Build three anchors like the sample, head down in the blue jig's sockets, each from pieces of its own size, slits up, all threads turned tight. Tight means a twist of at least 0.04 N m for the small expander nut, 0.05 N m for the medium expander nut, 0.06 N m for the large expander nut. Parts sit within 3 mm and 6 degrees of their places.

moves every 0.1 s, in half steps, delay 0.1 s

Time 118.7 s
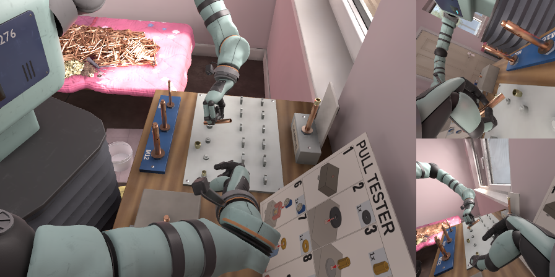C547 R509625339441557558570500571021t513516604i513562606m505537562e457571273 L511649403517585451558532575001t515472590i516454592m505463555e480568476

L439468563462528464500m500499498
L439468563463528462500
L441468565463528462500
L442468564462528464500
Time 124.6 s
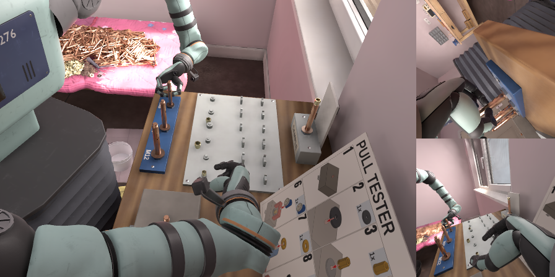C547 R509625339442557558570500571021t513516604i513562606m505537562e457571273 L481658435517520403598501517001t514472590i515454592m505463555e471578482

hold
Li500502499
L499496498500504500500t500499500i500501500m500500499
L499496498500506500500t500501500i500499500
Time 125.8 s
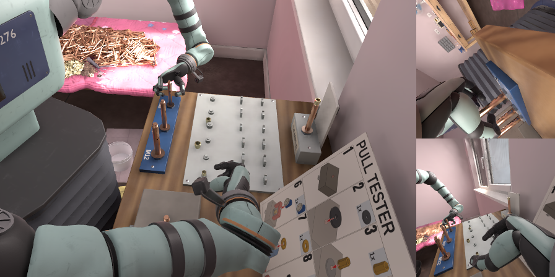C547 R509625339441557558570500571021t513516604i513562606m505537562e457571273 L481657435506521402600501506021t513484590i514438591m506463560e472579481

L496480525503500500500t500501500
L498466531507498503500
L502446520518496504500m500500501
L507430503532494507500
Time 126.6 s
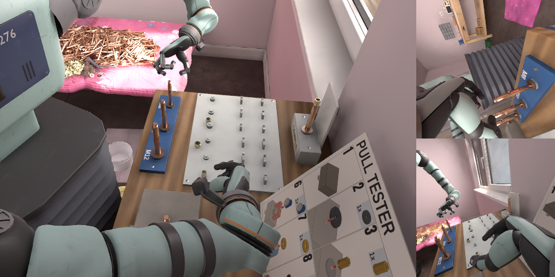C547 R509625339441557558570500571021t513516604i513562606m505537562e457571273 L485639435510560421598506518023t513485590i513437591m506463562e472547476

L526474447551488513500
L526476447551488513500
L526478444549488514500
L527480441549488514500
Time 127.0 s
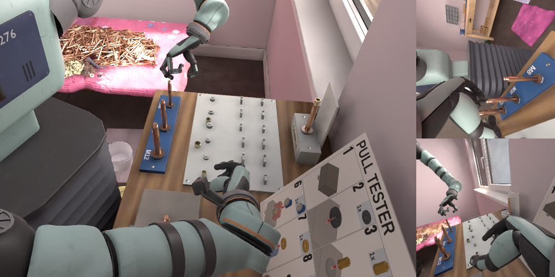C547 R509625339441557558570500571021t513516604i513562606m505537562e457571273 L491635424508586450596507529023t513485590i513437591m506463562e472542474

L531488433548488512500
L536498427547488511500
L544510421544488510500e566650492
L546518420540488508500e581638454
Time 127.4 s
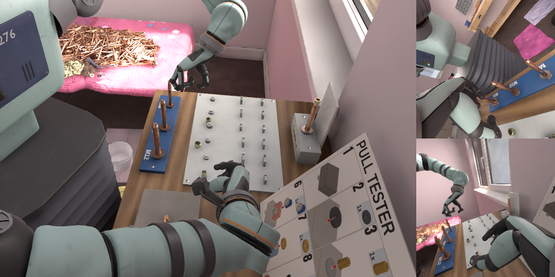C547 R509625340442557558570500571021t513516604i513562606m505537562e457571273 L500636409503599484592504538023t513485590i513437591m506463562e481565475

L534516431531492505500
L519510452520494503500
L506504478
hold
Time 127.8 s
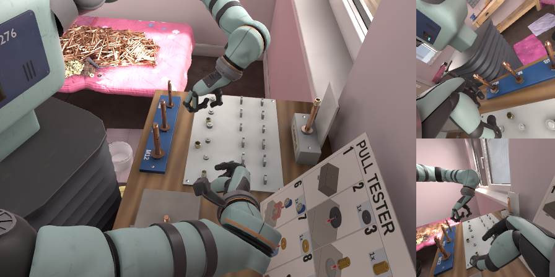C547 R509625339441557558570500571021t513516604i513562606m505537562e457571273 L506639399499600500591501542023t513485590i513437591m506463562e492579466

hold
hold
L499498498
L498498497502500499500
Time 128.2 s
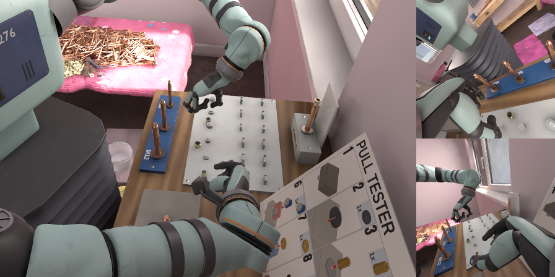C547 R509625339442557558570500571021t513516604i513562606m505537562e457571273 L506639399500600500591500542023t513485590i513437591m506463562e491579466

L496496498t500500501i500499502
Lt501504507i499494508
Lt502513513i499484513
Lt501521512i499480510
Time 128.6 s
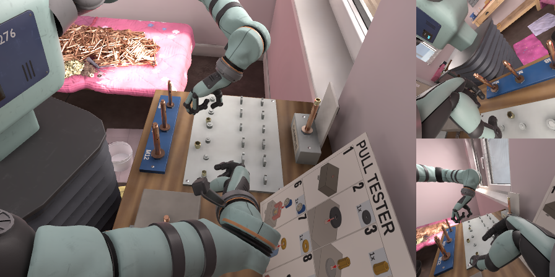C547 R509625339442557558570500571021t513516604i513562606m505537562e457571273 L505639399500600500591500542032t514490598i512428600m506463562e492579466

Lt499520506i500485504
Li501494501
Li501496499
Lt499503499
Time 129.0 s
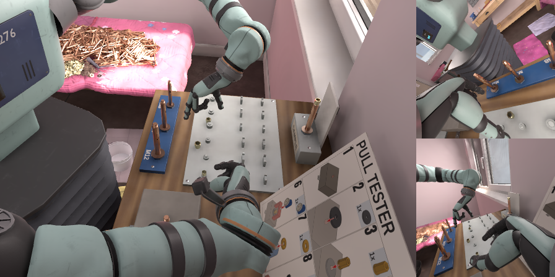C547 R509625339441557558570500571021t513516604i513562606m505537562e457571273 L506639399500600500591500542059t513509604i513413605m506463562e492579466

hold
hold
R496496498 L499498498 B500500501
R497496495 L499498496 B500500502
R496498491499502498500 L500496493500502500500 B500500504
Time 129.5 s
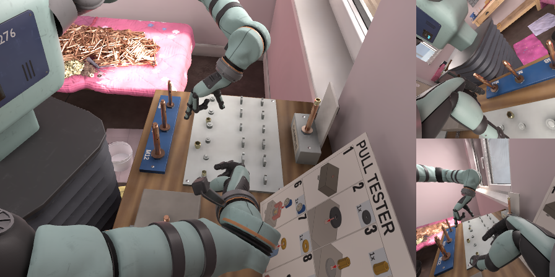C547 R509625339441557558570500571021t513516604i513562606m505537562e457571273 L506639399500600500590500543060t513511603i513414605m506463562e491579466

R495498489499504498500 L500496490 B500500506
R493496487 L501496487500504500500 B500500508
R494496485500504500500 L502496486 B499500509
R493498483500504500500 L504496485500504500500 B499500511
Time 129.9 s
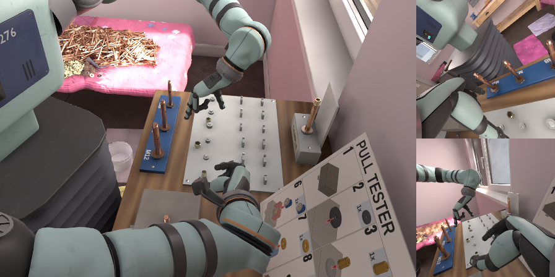C547 R509625339442558558571500571021t513516604i513562606m505537562e458570272 L506639399500600500591500542060t513511603i513414605m506463562e491581466

R492496481500504500500 L503498480499506498500 B499500512
R494496477500506500500 L504498478499506498500 B499500513
R493498476500506500500 L505496477500506500500 B499500515
R491498474502506499500 L507496475500506500500 B499500517
